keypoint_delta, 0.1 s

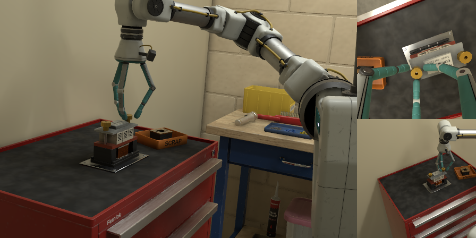R -118 273 1202, 0 100 0, -96 0 -27, 33, tips 0 -23 199, 19 11 199, -20 11 200. Base. Camera 392, 2 22 97, 100 -7 0

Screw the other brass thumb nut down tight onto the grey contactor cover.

R500500500475501526525501473t500500500i500500500m500500500 B500500500
